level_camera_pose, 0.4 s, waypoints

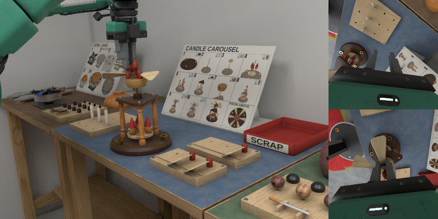R -111 115 1033, -2 100 2, 78 0 63, 14. L -151 111 1254, 0 100 0, 52 0 86, 32. Base. Camera 362, -1 24 97, 100 6 0
R472529508498600502578500563014 L462528563500600500552500586032 B500500500

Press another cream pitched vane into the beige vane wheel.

R472531508498600502578500562001
